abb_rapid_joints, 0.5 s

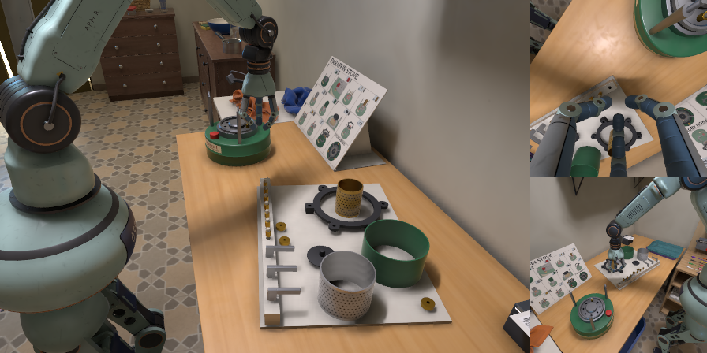R joints -26 31 98 -2 47 11, 462 224 208, -1 0 -100, 96 28 -1, 23, tips 0 -20 146, 17 9 147, -17 10 147. Torso joints 315. Base. Camera 228 -729 644, 21 82 -53, 97 -26 -1
MoveAbsJ [-25.7,30.7,98.3,-2.3,47.1,11.2], vmax, fine, tool0;
g_MoveTo 23.2;
Set_thumb [0.0,-19.7,146.4];
Set_index [16.9,9.4,146.8];
Set_middle [-17.2,9.7,146.8];
Set_torso [314.7];
Set_base [0.0,0.0,0.0];

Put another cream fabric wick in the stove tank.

MoveAbsJ [-17.5,34.2,106.7,-2.3,34.8,9.7], vmax, fine, tool0;
g_MoveTo 23.1;
Set_thumb [0.0,-19.8,146.4];
Set_index [16.7,9.4,146.4];
Set_middle [-17.8,10.3,146.0];
Set_base [-0.1,0.1,0.0];
